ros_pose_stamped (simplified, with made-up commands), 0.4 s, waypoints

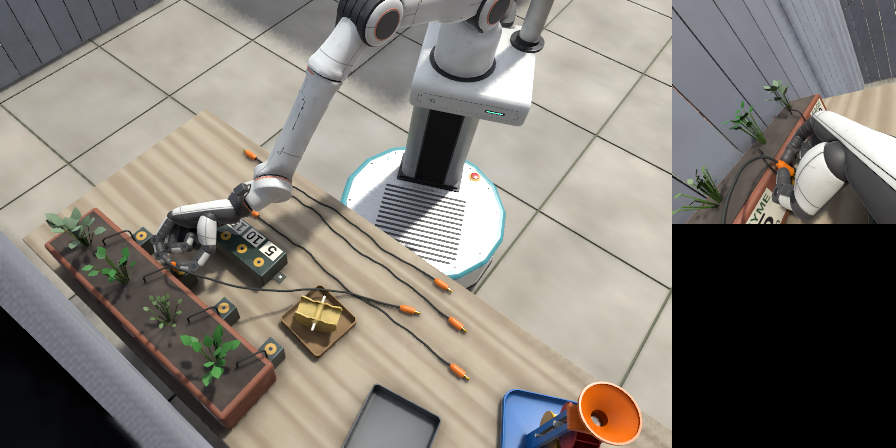R 772 -514 87, 91 -11 -40, -12 -99 -2, 0, tips 23 51 154, 26 80 157, 9 64 88, -14 61 79, -32 60 72. Base. Camera 1199 -40 1086, -53 -13 -83, -26 96 1
pose: {position: {x: 0.7722, y: -0.5143, z: 0.0870}, orientation: {x: 0.834, y: -0.057, z: 0.548, w: 0.027}}
gripper: {position: 0.0003}
thumb: {thumb_x: 0.0231, thumb_y: 0.0506, thumb_z: 0.1545}
index: {index_x: 0.0257, index_y: 0.0805, index_z: 0.1566}
middle: {middle_x: 0.0092, middle_y: 0.0640, middle_z: 0.0884}
ring: {ring_x: -0.0145, ring_y: 0.0611, ring_z: 0.0792}
little: {little_x: -0.0316, little_y: 0.0597, little_z: 0.0720}
base: {forward: 0.0000, left: 0.0000, turn_left: 0.000}

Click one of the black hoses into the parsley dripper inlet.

pose: {position: {x: 0.7739, y: -0.5099, z: 0.0861}, orientation: {x: 0.834, y: -0.057, z: 0.548, w: 0.027}}
gripper: {position: 0.0009}
thumb: {thumb_x: 0.0250, thumb_y: 0.0651, thumb_z: 0.1484}
index: {index_x: 0.0287, index_y: 0.0665, index_z: 0.1476}
middle: {middle_x: 0.0092, middle_y: 0.0639, middle_z: 0.0877}
ring: {ring_x: -0.0146, ring_y: 0.0610, ring_z: 0.0789}
little: {little_x: -0.0316, little_y: 0.0604, little_z: 0.0705}
base: {forward: 0.0001, left: 0.0001, turn_left: 0.000}
